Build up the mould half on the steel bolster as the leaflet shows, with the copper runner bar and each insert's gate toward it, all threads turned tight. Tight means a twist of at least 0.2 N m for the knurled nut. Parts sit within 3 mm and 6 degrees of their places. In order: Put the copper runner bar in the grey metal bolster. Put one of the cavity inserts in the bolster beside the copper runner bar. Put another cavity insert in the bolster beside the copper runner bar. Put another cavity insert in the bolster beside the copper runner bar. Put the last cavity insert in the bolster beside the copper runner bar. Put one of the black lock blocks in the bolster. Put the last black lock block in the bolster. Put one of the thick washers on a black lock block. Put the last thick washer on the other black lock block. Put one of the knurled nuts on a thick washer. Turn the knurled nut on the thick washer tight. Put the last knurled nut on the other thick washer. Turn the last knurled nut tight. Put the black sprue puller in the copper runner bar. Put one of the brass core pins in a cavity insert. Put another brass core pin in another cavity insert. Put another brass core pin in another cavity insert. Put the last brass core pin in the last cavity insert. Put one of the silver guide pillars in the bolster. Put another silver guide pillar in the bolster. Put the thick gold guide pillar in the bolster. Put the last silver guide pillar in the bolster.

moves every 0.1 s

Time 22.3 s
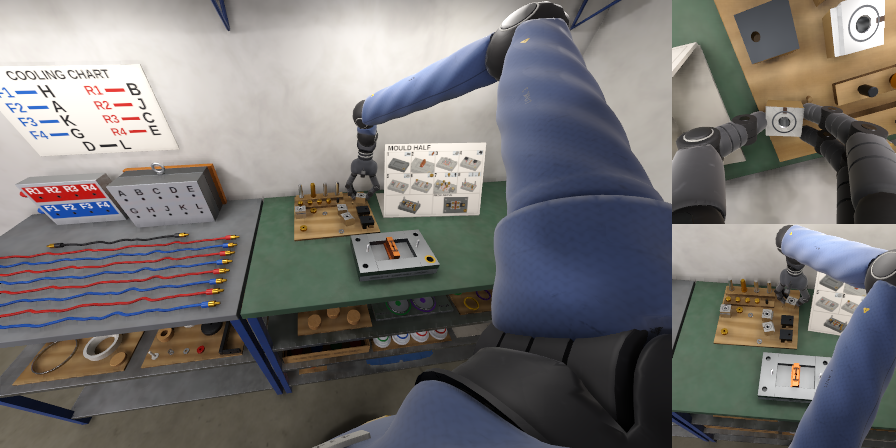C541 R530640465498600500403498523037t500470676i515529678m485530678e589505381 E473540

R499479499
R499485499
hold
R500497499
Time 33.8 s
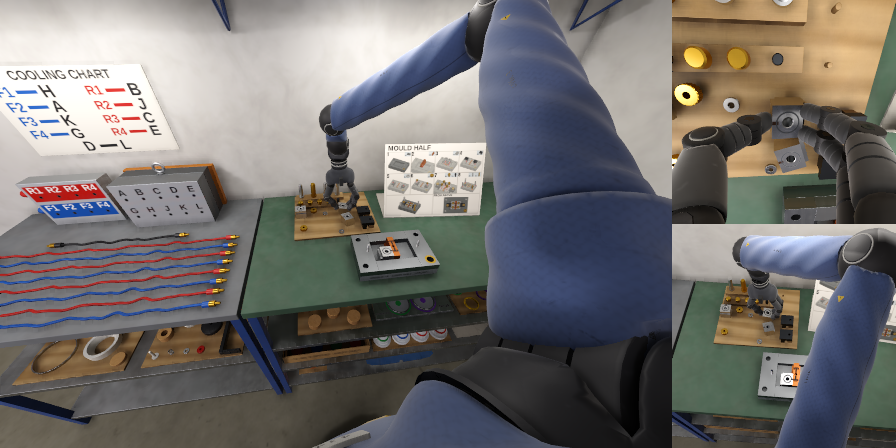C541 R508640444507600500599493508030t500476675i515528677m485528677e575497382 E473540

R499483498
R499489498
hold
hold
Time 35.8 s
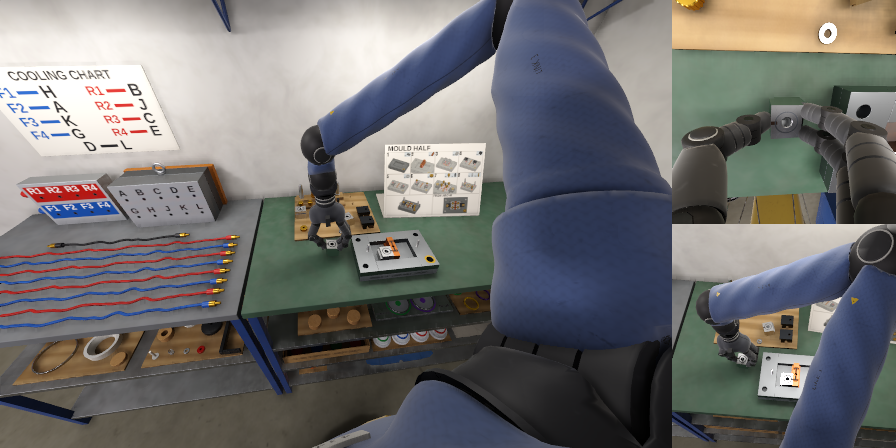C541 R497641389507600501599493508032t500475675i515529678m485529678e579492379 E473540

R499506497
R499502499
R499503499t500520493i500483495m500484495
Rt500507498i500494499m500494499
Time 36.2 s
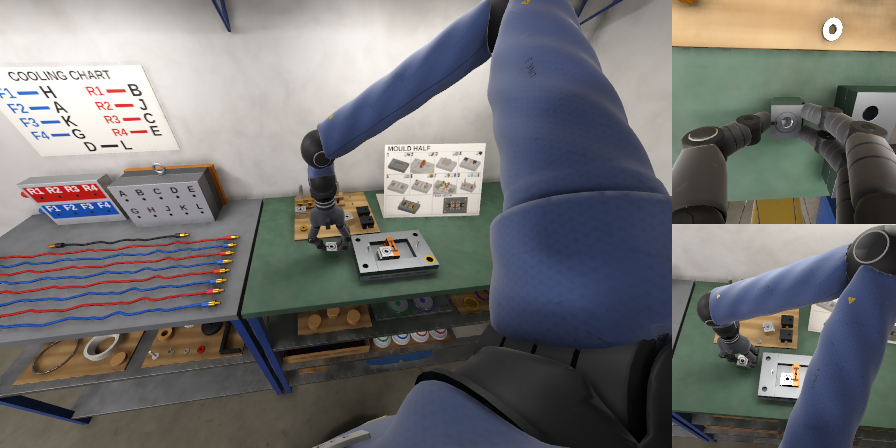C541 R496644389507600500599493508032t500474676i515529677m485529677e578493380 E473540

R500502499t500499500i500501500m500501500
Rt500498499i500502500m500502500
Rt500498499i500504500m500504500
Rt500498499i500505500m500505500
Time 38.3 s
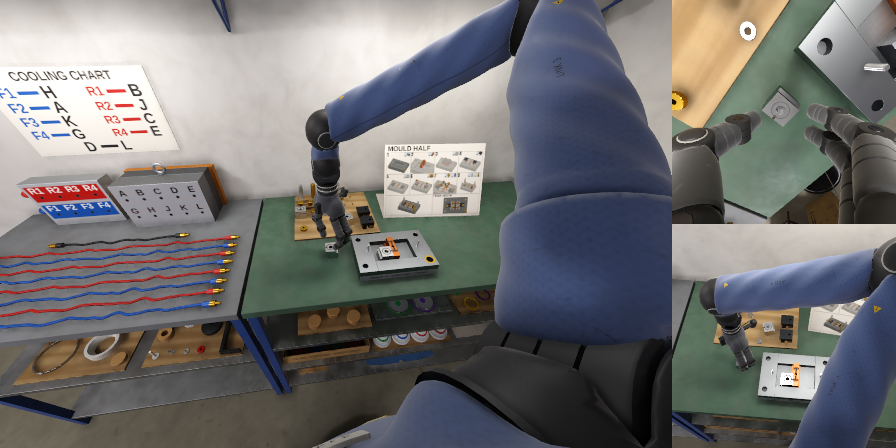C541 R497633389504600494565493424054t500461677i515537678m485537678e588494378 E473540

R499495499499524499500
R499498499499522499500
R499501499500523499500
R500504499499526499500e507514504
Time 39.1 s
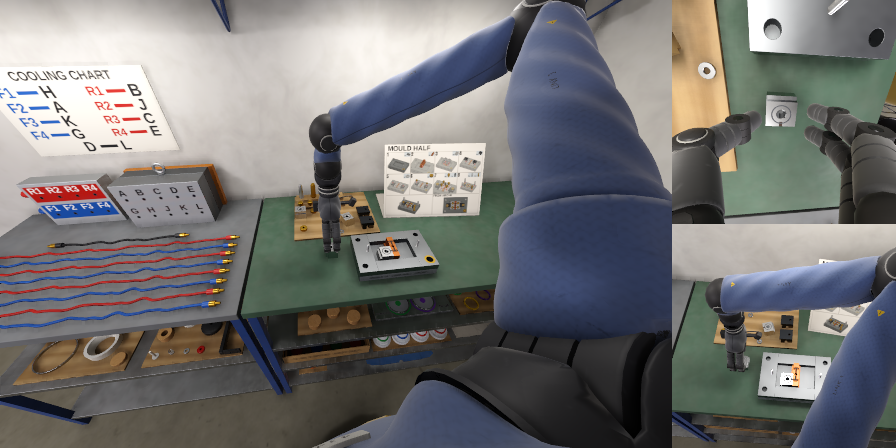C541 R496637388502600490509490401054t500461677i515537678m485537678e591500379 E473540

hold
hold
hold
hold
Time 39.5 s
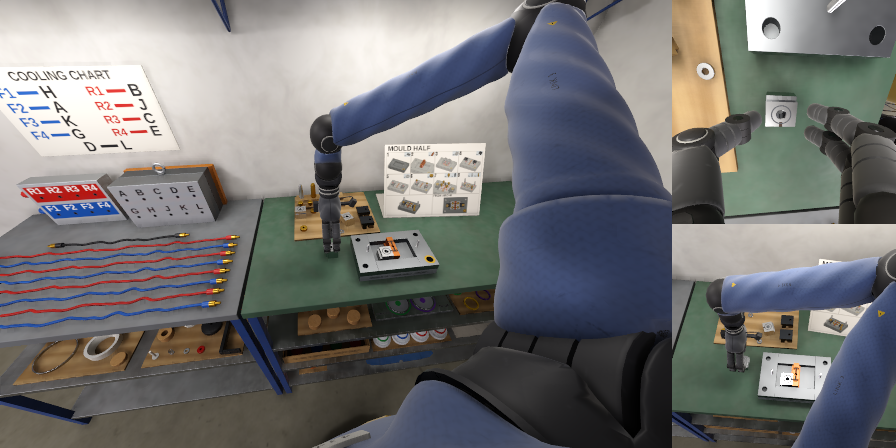C541 R496637389501600490509490401054t500461677i515537678m485537678e591501380 E473540

R499507500
R499515500500501500500
R499517500
R499513499
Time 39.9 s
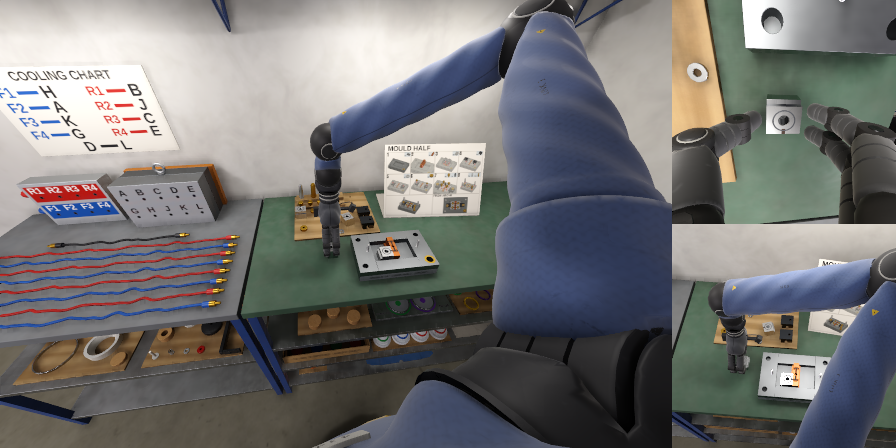C541 R496643389501599490508490401054t500461677i515537678m485537678e590503381 E473540

R500506499
R500501498
hold
Rt500505500i500496500m500495500
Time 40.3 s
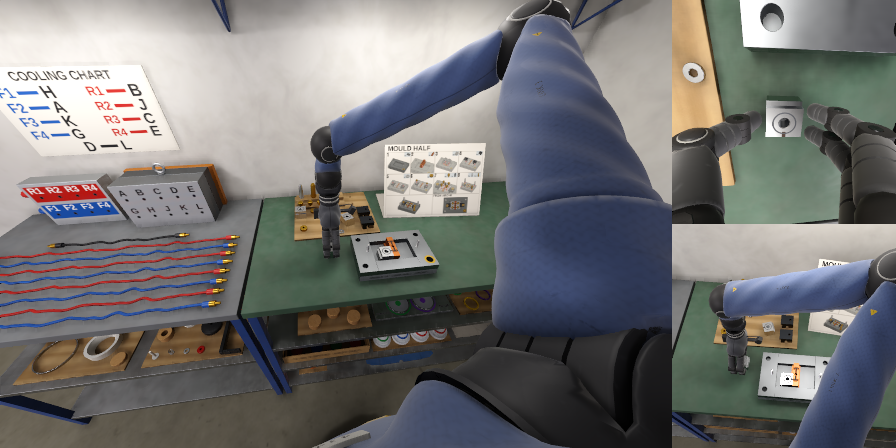C541 R496644389501600490508490401054t500461677i515537678m485537678e589504382 E473540

hold
R500499499t500505500i500496500m500495500
Rt500505500i500496500m500495500
Rt500505500i500496500m500495500
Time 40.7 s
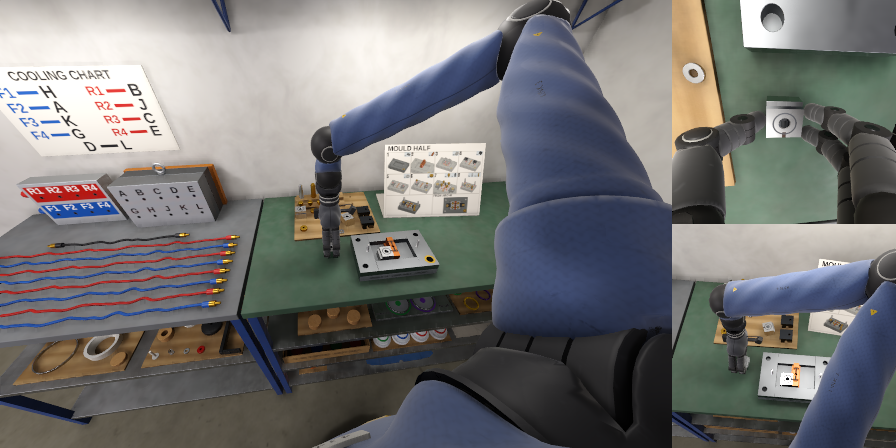C541 R496644389501600490508490401042t500467677i515532678m485532678e589504382 E473540

Rt500505500i500496500m500494500
Rt500501499i500500501m500499499
Rt500512496i500493498m500491497
Rt500522492i500484495m500483494
Rt500530488i500478492m500476492
R500497499i500479493
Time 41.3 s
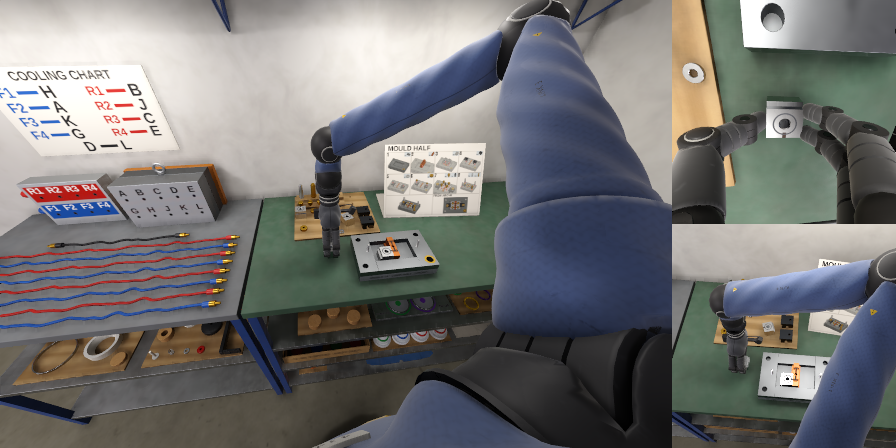C541 R496645389501600490508490401038t500470676i515530677m485530678e589504382 E473540

R500492498i500479493
R499486498e504498498
R499482499e504496497
R499482499e504495496
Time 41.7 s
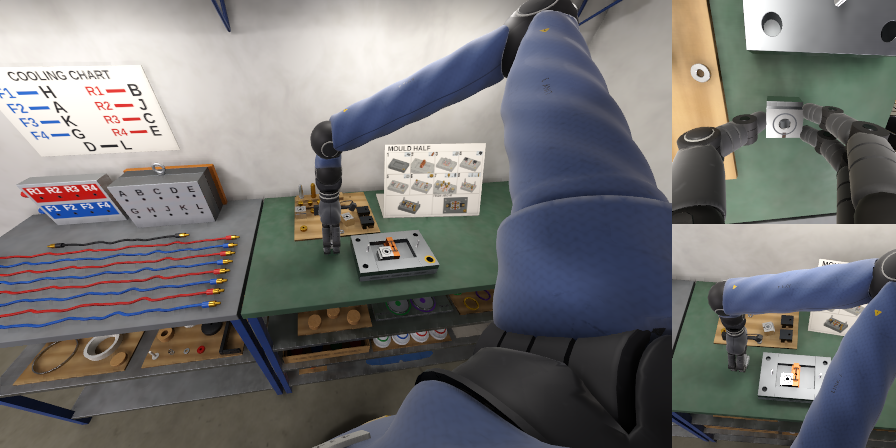C541 R497641389501600490508490401038t500470676i515530677m485530678e591503381 E473540

R499485499
hold
hold
hold
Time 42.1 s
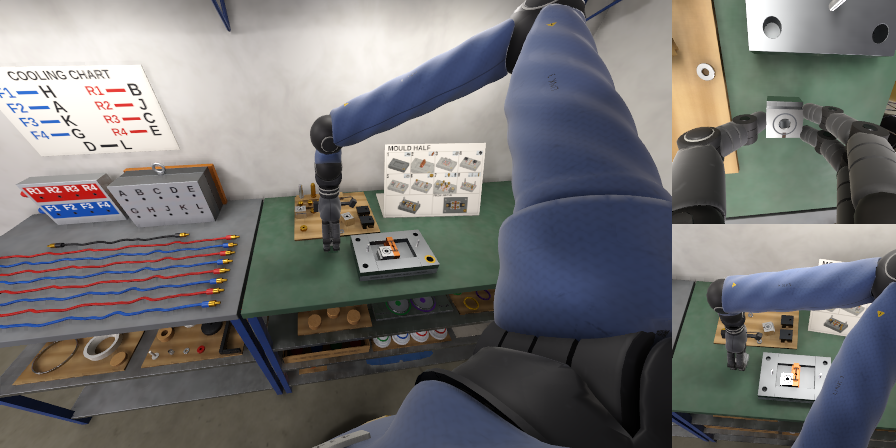C541 R496638389501600490508490401038t500470676i515530677m485530678e591501380 E473540

hold
R502488497
R507478495
R520470491500499500500
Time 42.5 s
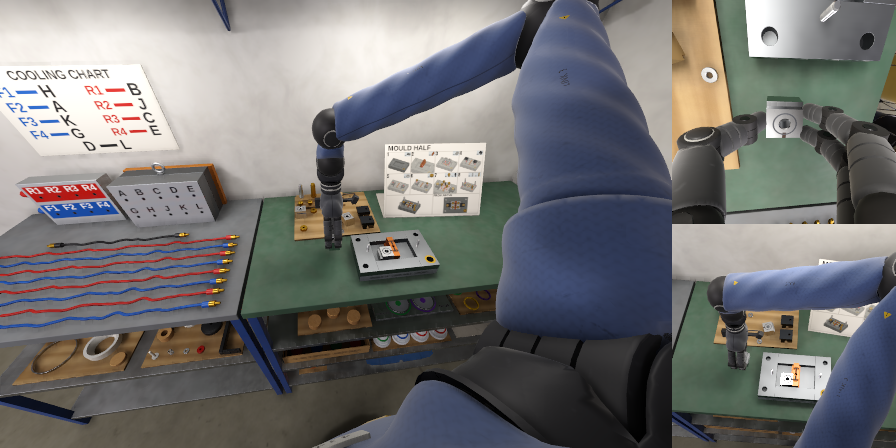C541 R499632388501600490508490401038t500470676i515530677m485530678e594499378 E473540

R532469486e538493481
R541473483e547500479
R546479482500499499500e550504477
R548484484
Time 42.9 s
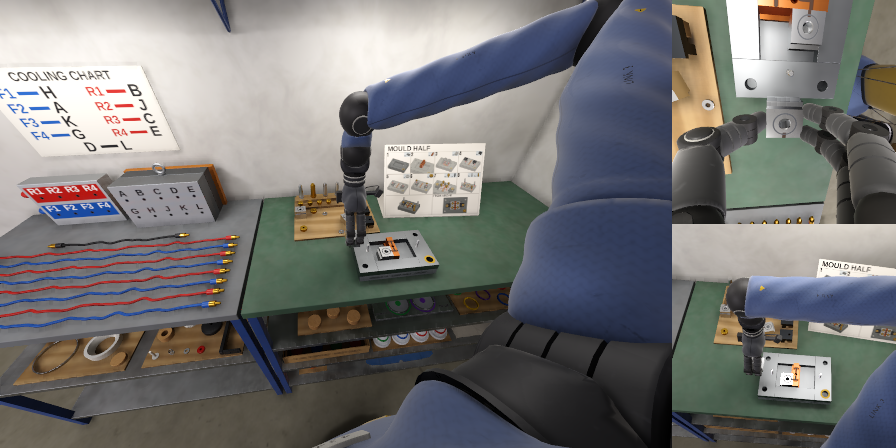C541 R516623381501600491510491401038t500470676i515530677m485530678e613498368 E473540

R549486487499499499500
R550489491499499499500
R552492494e551524473
R553496499e548530474
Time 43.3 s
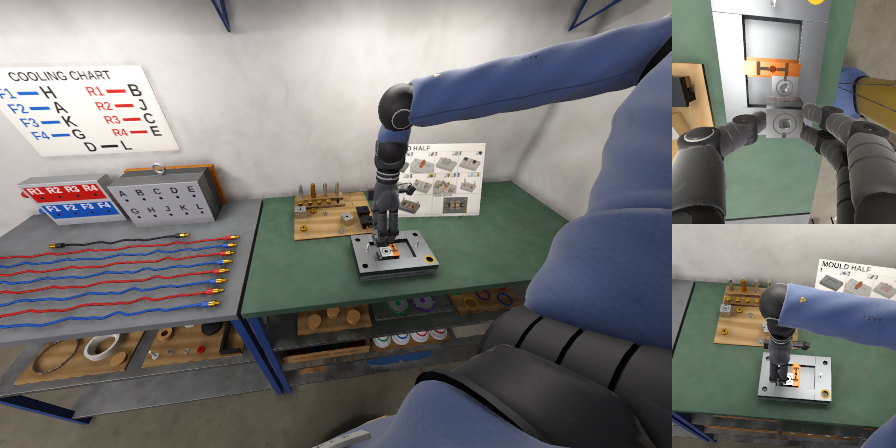C541 R538619378500599490511490401038t500470676i515530677m485530678e635505356 E473540

R552499502500499498500e544530474
R547507503e535521475
R539513503500499498500e524510479
R524516501e511499488
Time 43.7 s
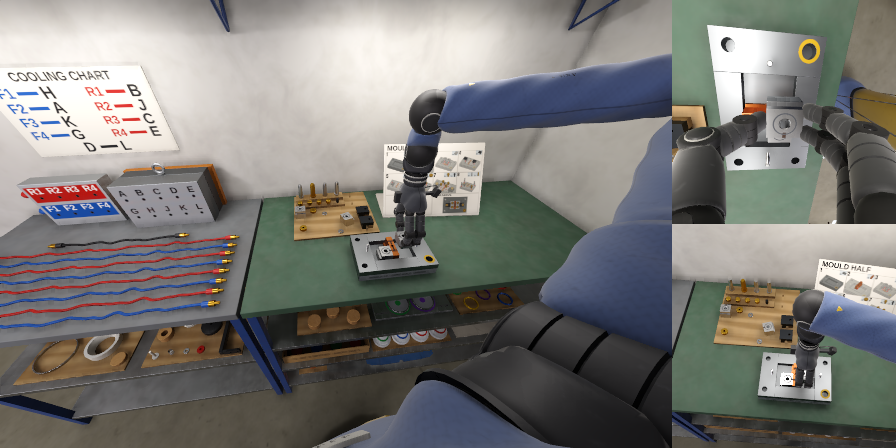C541 R556624380501599490512490401038t500470676i515530677m485530678e650514345 E473540

R509516500e501491496
R501510499e496493501
Re499498500
hold
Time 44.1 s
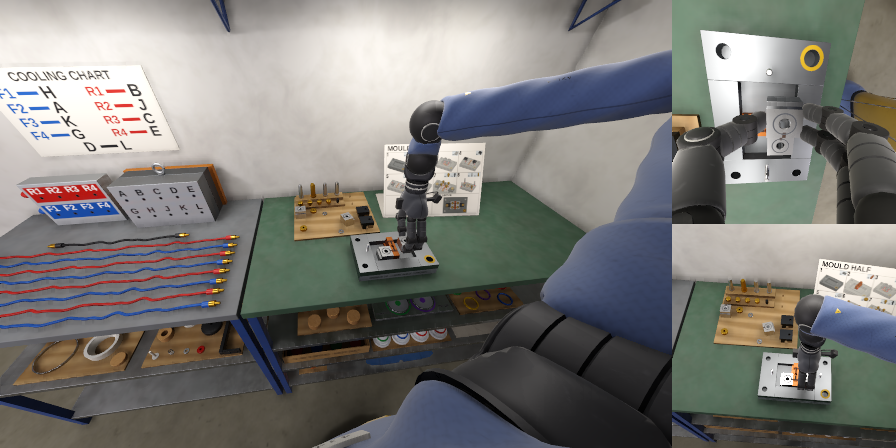C541 R558628380502599490512489401038t500470676i515530677m485530678e649511345 E473540

hold
R500501499500500501500e502501498
R500504500e501499498
R500507500e499497500
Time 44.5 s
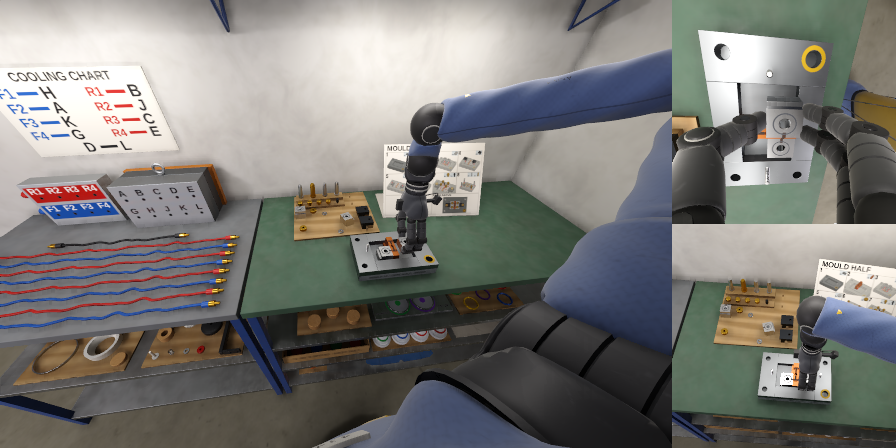C541 R558630380501599490512489401038t500470676i515530677m485530678e649510344 E473540

R500508499e498497501
R500509498e499500501
R500507498
R500503498
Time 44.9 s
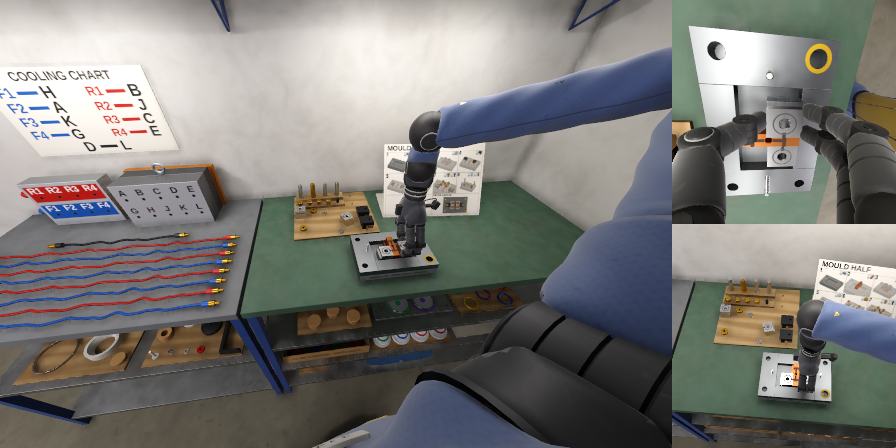C541 R558634380501599489512489401038t500470676i515530677m485530678e648508345 E473540

hold
hold
hold
R499502499
R499507498
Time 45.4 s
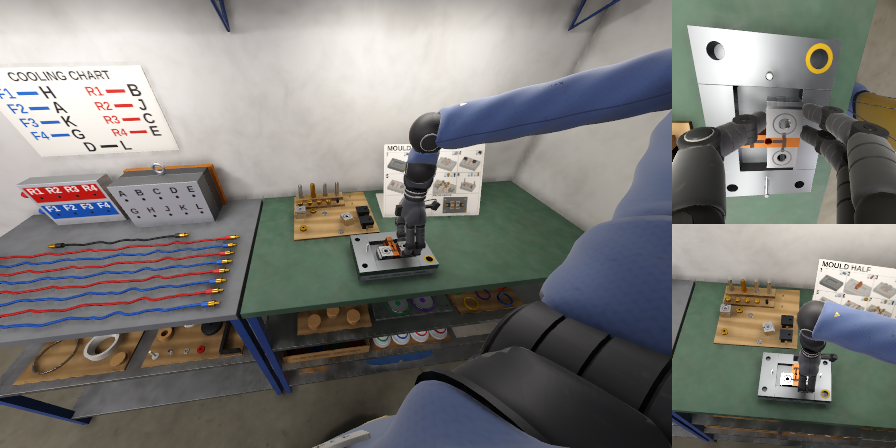C541 R558635380501599490512490401038t500470676i515530677m485530678e647509346 E473540

R498507497
R497502496
R497499496
hold
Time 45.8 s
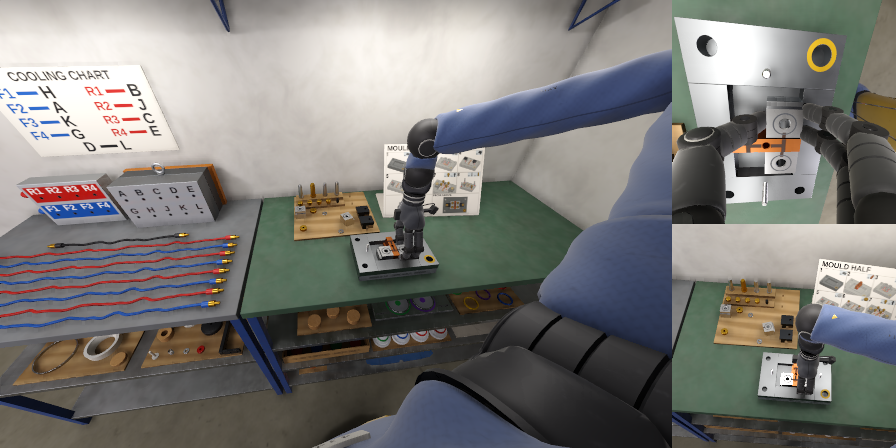C541 R557638379501599489512489401038t500470676i515530677m485530678e647509347 E473540

hold
R500498499
R500499499t500521493i500483495m500483495
Rt500507498i500494499m500494499
Rt500499500i500501500m500501500
Rt500498500i500502500m500502500
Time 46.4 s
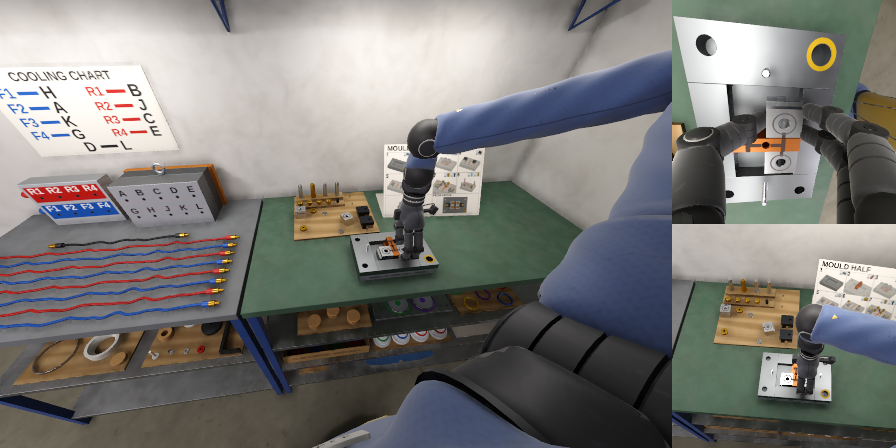C541 R557638379501599489512489401040t500469676i515531678m485530678e647509347 E473540

Rt500497500i500503500m500503500
Rt500496500i500504500m500504500
Rt500495500i500505500m500505500
Rm500505500
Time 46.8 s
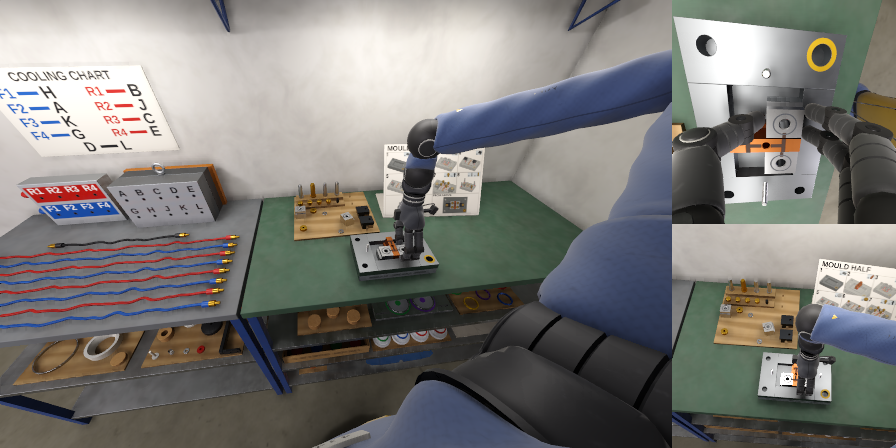C541 R557638379501599490512489401048t500464676i515535678m485534678e647509347 E473540

Rm500504500
Ri500500501
Rm500500501
Ri500499500m500499500
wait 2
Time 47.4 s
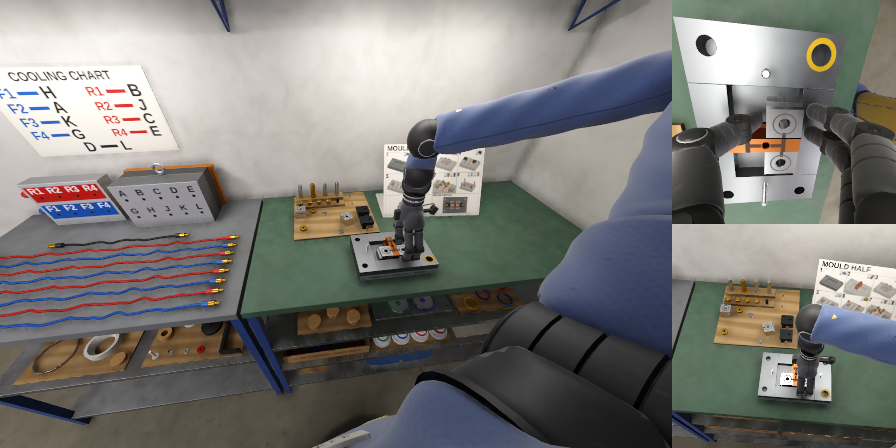C541 R557638379501599489512489401052t500462676i515536678m485537678e647509347 E473540

R499488499
R498478500e500485493
R491473507501498500500e486468497
R482474518501496500500t500499500i500501500m500501500
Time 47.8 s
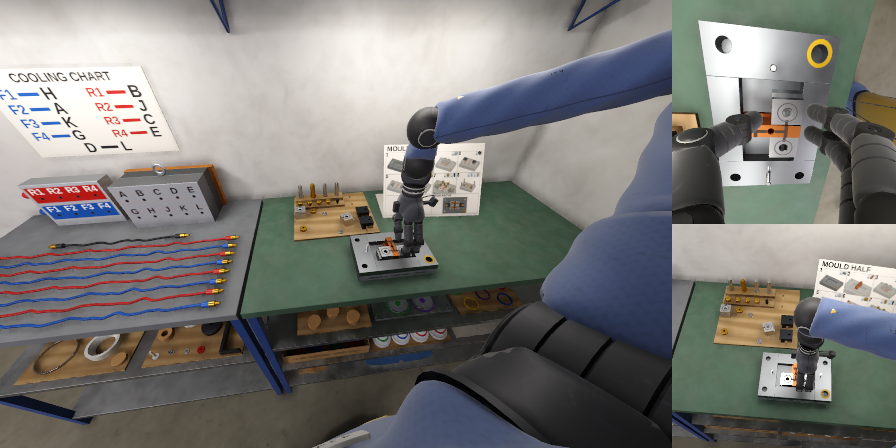C540 R555630382502600491514490401052t500462676i515536678m485537678e644502346 E473540

R472482530500494500500
R465491538500493500500
R462496541500493500500i500501500
R461498541500493501500
